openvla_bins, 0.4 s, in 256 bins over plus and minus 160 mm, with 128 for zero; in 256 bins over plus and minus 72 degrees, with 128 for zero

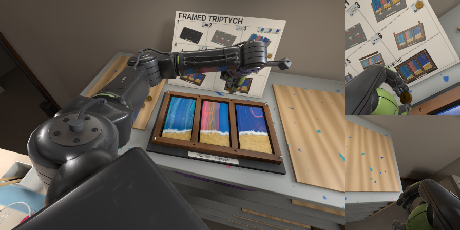R 492 187 215, -1 65 76, 75 -50 43, 28, tips 15 25 124, 24 68 126, 6 69 125, -10 40 66, -21 39 60. L 233 -105 633, 0 64 77, -9 76 -64, 18, tips 15 -31 124, 24 -65 125, 6 -63 125, -10 -42 56, -22 -42 51. Base. Head 49 50. Camera 496, 0 -64 -77

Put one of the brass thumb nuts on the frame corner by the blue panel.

129 129 128 128 128 128 76 128 128 128 128 128 128 128 128 128 128 128 128 128 128 128 196 147 112 128 132 133 9 129 125 127 128 130 128 128 129 128 128 127 127 128 128 128 128 128 128 128 128
